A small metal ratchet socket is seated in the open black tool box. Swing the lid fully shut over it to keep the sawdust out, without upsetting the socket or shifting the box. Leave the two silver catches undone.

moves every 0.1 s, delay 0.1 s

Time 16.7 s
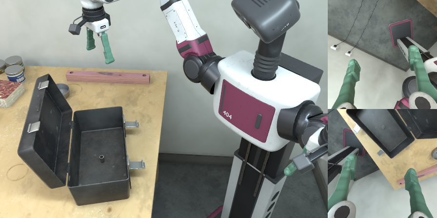C541 R447631470500600500435500576100e499584502 L573631340500600500435500576100e631583355

hold
R500497500 L500497500
R500490500e500490499 L500490500e500491500
R500482500e500482501 L500482500e500482500
R500477500e501477499 L500477500e500478501
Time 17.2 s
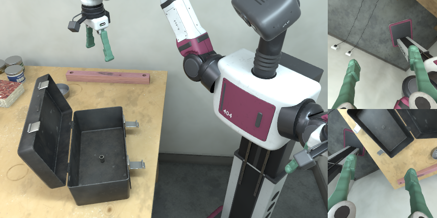C541 R447627470500600500435500576100e500582502 L573628340500600500435500576100e631581355

R501475500e502476496 L501475500e499478502
R501478500e501479498 L501478500e500479501
R500482500e499482501 L500483500e500481499
R499488500e497486506 L499488500e501483497
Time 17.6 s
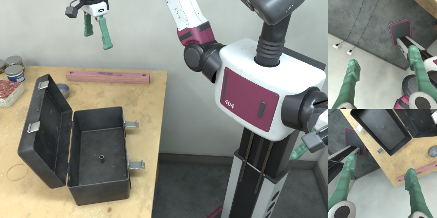C541 R447617470500600500435500576100e500572501 L573618340500600500435500576100e630571355

R499495500
hold
hold
hold
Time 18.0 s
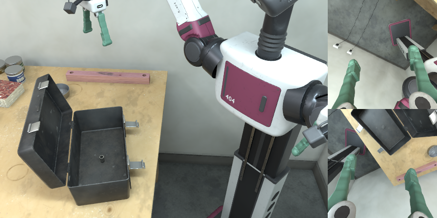C541 R447615470500600500435500576100e499568502 L573616340500600500435500576100e631567355

L501499500
R497500502500501501500
R486503509499506504500
R472507517498511507500
R459512523497516510500
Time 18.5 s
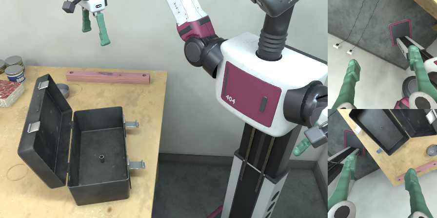C541 R444615472497600500438499579100e498570504 L573616339500600500435500576100e631567355

R450517524496520512500
R447521519496523513500e470547514
R448524513495526513500e473545507
R450526506493527513500
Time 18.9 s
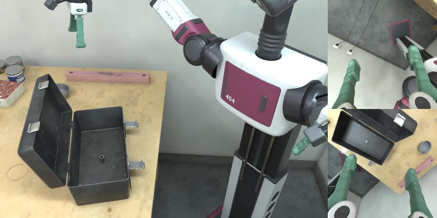C541 R424623482481598497464496593100e486589513 L573615340500600500435500576100e631567355

R453528498492528512500
R456529490491529511500
R459531483490529511500
R464531475490529510500
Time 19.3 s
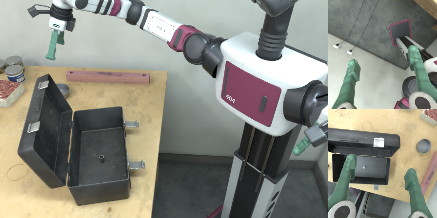C541 R404635482463593497507506600100e472615510 L573615340500600500435500576100e631567355

R471529467490529509500
R479526459490529509500
R487521456490527508500
R494514462492521507500
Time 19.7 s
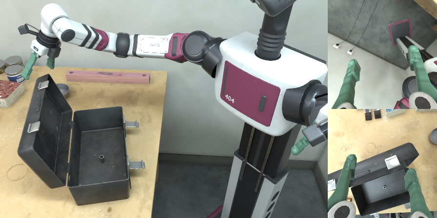C541 R390648468451587501547525585100e462637490 L573615340500600500435500576100e631567355

R499508473495514505500
R500504487
hold
hold
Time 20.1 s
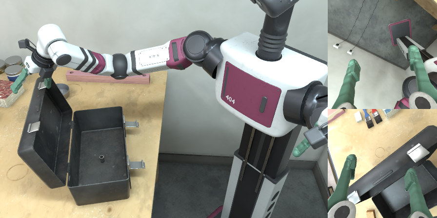C541 R389653456446584506562535570100e460645476 L573616339500600500435500576100e631567355

hold
hold
R501513490503502496496
R503527481506503491491
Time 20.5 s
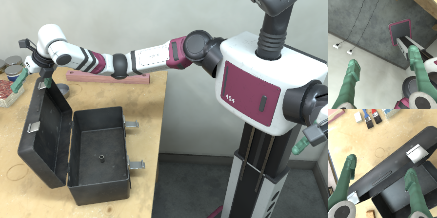C541 R388653456446584506562535570100e460645476 L573615340500600500435500576100e631567355

R503538479507502491500
R502544483506502493500
R498536493503501496500
R497522501500500500500
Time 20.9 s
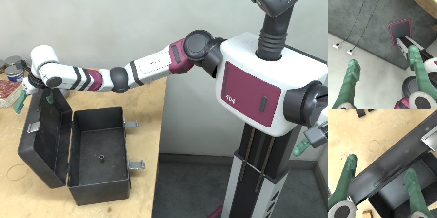C541 R389669449458589515568520570095e461650461 L573616339500600500435500576100e631567355

R506509505499500506500
R516498505500500512500
R524492504500500515500
R530492503499500516500
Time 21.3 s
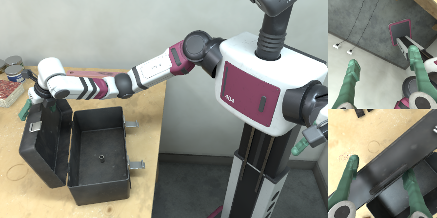C541 R391674449450585516566526570092e465658465 L572615340500600500435500576100e631567355

R534494503499500517500
R536497503499501516500
R539500504498501514500
R540503504498502512500
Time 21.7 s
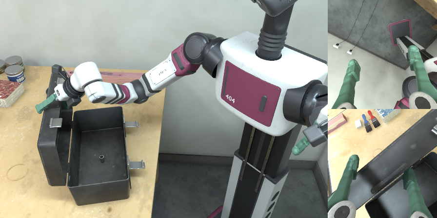C541 R406670451428568515557545568092e477673474 L573615340500600500435500576100e630567355

R540506504497503508500
R539508504496504505500
R537511506495506504500
R535514508494508503505
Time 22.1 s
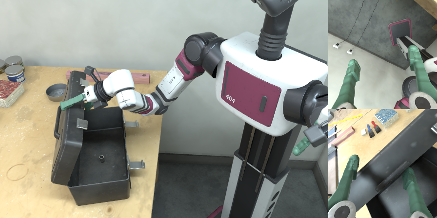C541 R424671453419557514552558563091e494686473 L573615340500600500435500576100e631567355

R532518509492510503500
R530522510490511503509
R528524510488510503500
R524526510486509503500
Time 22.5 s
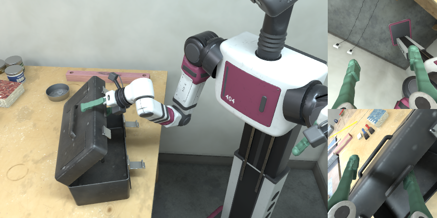C541 R438679456418555519556568547093e516694467 L573615340500600500435500576100e631567355

R519526508484506502500
R516526507483502502500
R514524506482499502500
R512520506482497502500
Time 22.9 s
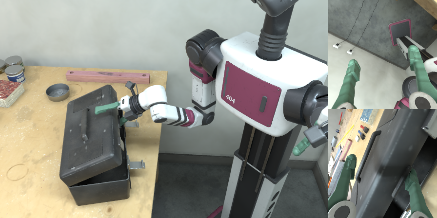C541 R447691460418555513556579524100e538695472 L573616340500600500435500576100e631567355

R511519505482496501500
R509519504483495500500
R507518503485495500500
R505516502487496500500
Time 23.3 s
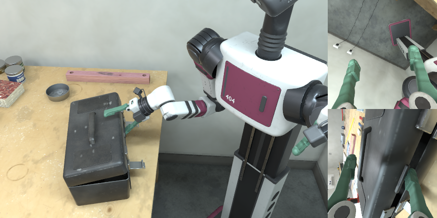C541 R452700462416554493554584504100e551690487 L573615340500600500435500576100e631567355

R503513501489496499500
R502510501492497499500
R503506501496498500500
R505503500499499500500
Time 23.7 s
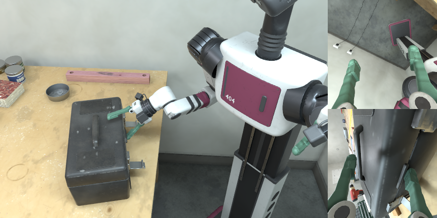C541 R454706463417552480554584492100e555685498 L573615340500600500435500576100e631567355

R508502501
R511500502
R517496505499498501500
R523491508497496502500
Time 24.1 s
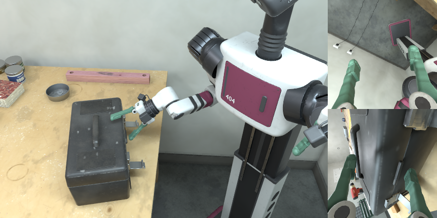C541 R457707464417552479554584492100e559684497 L573616340500600500435500576100e631567355

R524486511496495503500
R521482513496493504500
R515482513496493504500
R510485510496494503500
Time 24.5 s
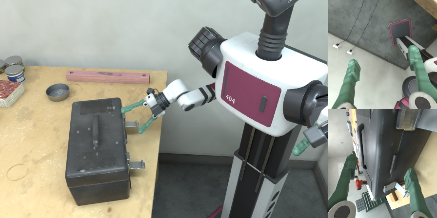C541 R467701468417547470551586492100e571673503 L573616340500600500435500576100e631567355

R505491505497496502500
hold
hold
hold
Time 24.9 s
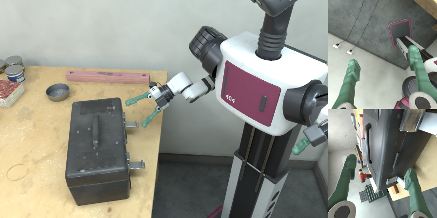C541 R470697471418543463549587491100e572665513 L573615340500600500435500576100e631567355

hold
hold
hold
hold
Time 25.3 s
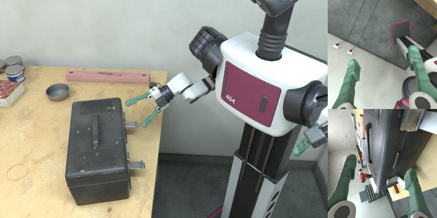C541 R470697471418543463549587491100e572665512 L573616340500600500435500576100e631567355

R500500500
hold
hold
hold
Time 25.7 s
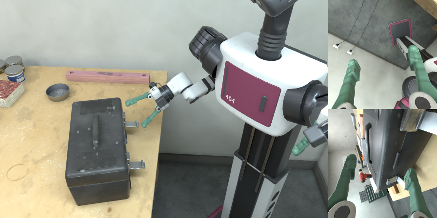C541 R470697471418543463549587491100e572665512 L573615340500600500435500576100e631567355

hold
hold
hold
hold
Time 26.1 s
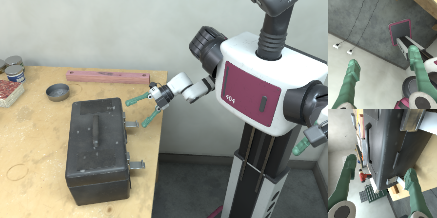C541 R470697471418543463549587491100e572665512 L573615340500600500435500576100e631567355

hold
hold
hold
hold
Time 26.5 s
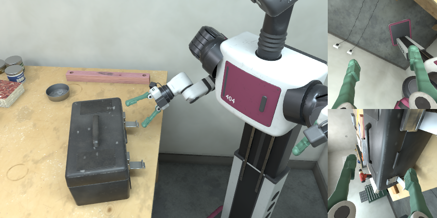C541 R470697471418543463549587491100e572665512 L573615340500600500435500576100e631567355

done
